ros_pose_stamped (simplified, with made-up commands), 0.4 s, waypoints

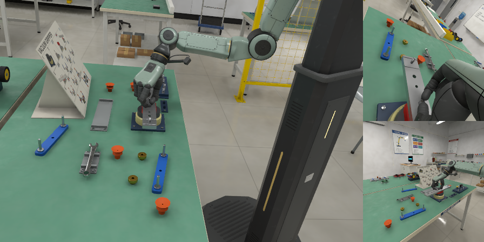R 274 446 890, -3 4 -100, -41 91 5, 0, tips 22 42 129, 24 68 132, 8 54 77, -13 51 68. Base. Camera -645 1004 1432, 69 -54 -48, -56 -82 11
pose: {position: {x: 0.2738, y: 0.4465, z: 0.8897}, orientation: {x: 0.212, y: -0.977, z: -0.022, w: 0.010}}
gripper: {position: 0.0000}
thumb: {thumb_x: 0.0221, thumb_y: 0.0416, thumb_z: 0.1289}
index: {index_x: 0.0243, index_y: 0.0677, index_z: 0.1316}
middle: {middle_x: 0.0083, middle_y: 0.0537, middle_z: 0.0766}
ring: {ring_x: -0.0134, ring_y: 0.0508, ring_z: 0.0682}
base: {forward: 0.0000, left: 0.0000, turn_left: 0.000}

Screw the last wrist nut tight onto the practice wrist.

pose: {position: {x: 0.2752, y: 0.4452, z: 0.8875}, orientation: {x: -0.033, y: -0.999, z: -0.023, w: 0.002}}
gripper: {position: 0.0004}
thumb: {thumb_x: 0.0231, thumb_y: 0.0529, thumb_z: 0.1229}
index: {index_x: 0.0267, index_y: 0.0552, index_z: 0.1245}
middle: {middle_x: 0.0083, middle_y: 0.0535, middle_z: 0.0766}
ring: {ring_x: -0.0134, ring_y: 0.0515, ring_z: 0.0669}
